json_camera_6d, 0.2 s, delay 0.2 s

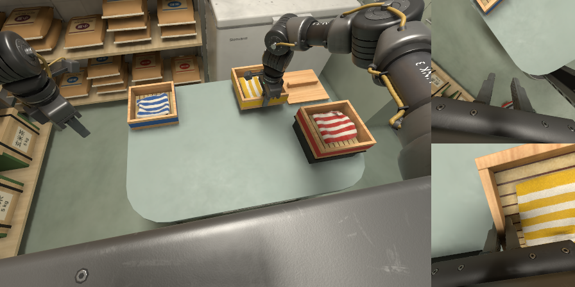R 197 -168 803, 1 50 87, -18 -85 49, 10. L -350 -40 512, 1 49 87, 77 55 -31, 31. Camera 687, 0 -49 -87
{"right": {"position": [0.197, -0.168, 0.803], "rotation": [-0.983, 0.162, -0.087, -0.184, -0.851, 0.491], "gripper": 0.010}, "left": {"position": [-0.350, -0.040, 0.512], "rotation": [0.634, -0.679, 0.371, 0.773, 0.551, -0.315], "gripper": 0.031}}

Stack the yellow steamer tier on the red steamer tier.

{"right": {"position": [0.198, -0.177, 0.765], "rotation": [-0.983, 0.162, -0.089, -0.185, -0.856, 0.482], "gripper": 0.000}, "left": {"position": [-0.351, -0.039, 0.511], "rotation": [0.634, -0.679, 0.370, 0.773, 0.551, -0.315], "gripper": 0.031}}
